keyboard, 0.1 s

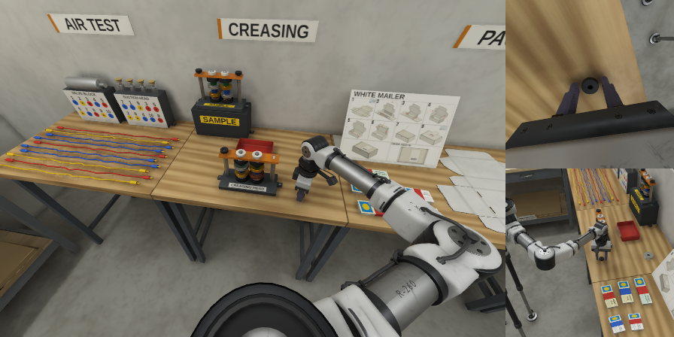R 187 594 459, 0 100 0, -42 0 -91, 42. Base. Head 8 45. Camera 1461, 0 71 71, 100 0 0

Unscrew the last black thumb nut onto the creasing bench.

> a1 r13
